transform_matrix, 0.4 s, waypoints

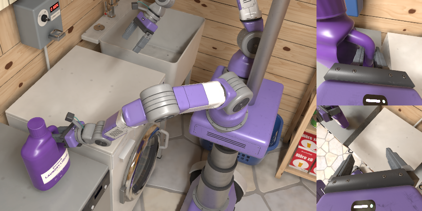R 490 3 353, 40 50 -77, 78 -63 0, 94. L 587 447 185, 91 8 -40, 5 -99 -9, 30. Camera -48 1140 1206, 24 -68 -69, -92 -39 7
right matrix: 0.478 0.780 0.403 0.490 0.600 -0.625 0.499 0.003 0.641 0.004 -0.767 0.353; gripper: 0.094
left matrix: 0.401 0.049 0.915 0.587 -0.061 -0.995 0.080 0.447 0.914 -0.088 -0.396 0.185; gripper: 0.030

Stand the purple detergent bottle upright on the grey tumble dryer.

right matrix: 0.477 0.780 0.404 0.488 0.600 -0.625 0.499 0.002 0.643 0.004 -0.766 0.353
left matrix: 0.379 0.052 0.924 0.586 -0.088 -0.992 0.092 0.446 0.921 -0.116 -0.371 0.181; gripper: 0.000
